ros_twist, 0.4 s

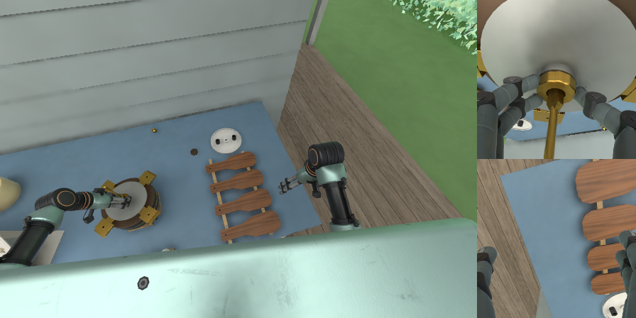R 358 -270 246, 0 0 -100, 0 100 0, 126, tips 0 -75 146, 12 74 147, -12 74 147. L 416 444 167, 33 -26 -91, 48 87 -7, 32, tips 0 26 144, 12 -24 146, -12 -22 146. Base. Camera 120 -5 917, 50 -5 -87, -10 -99 0

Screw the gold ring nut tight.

right_twist: {linear: {x: 0.000, y: -0.002, z: 0.000}, angular: {x: 0.00, y: 0.00, z: 0.00}}
right_gripper: {position: 0.126}
right_thumb: {thumb_x: 0.000, thumb_y: 0.000, thumb_z: 0.000}
right_index: {index_x: 0.000, index_y: 0.000, index_z: 0.000}
right_middle: {middle_x: 0.000, middle_y: 0.000, middle_z: 0.000}
left_twist: {linear: {x: -0.001, y: 0.001, z: 0.000}, angular: {x: 0.00, y: 0.01, z: -0.49}}
left_gripper: {position: 0.016}
left_thumb: {thumb_x: 0.000, thumb_y: 0.003, thumb_z: 0.003}
left_index: {index_x: 0.000, index_y: 0.000, index_z: 0.000}
left_middle: {middle_x: 0.000, middle_y: -0.003, middle_z: 0.000}
cmd_vel: {linear: {x: 0.000, y: 0.000}, angular: {z: 0.000}}
